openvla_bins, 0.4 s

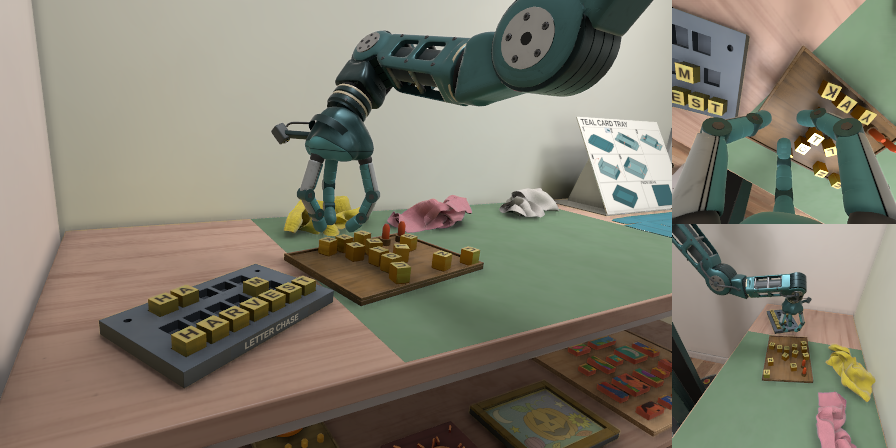R -2 -6 630, -6 96 26, 73 -13 67, 35, tips 0 -26 152, 23 13 153, -22 13 152. Camera 248, 6 -96 -26

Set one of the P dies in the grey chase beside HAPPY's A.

156 121 162 125 182 142 61 128 128 128 128 128 128 128 128 128
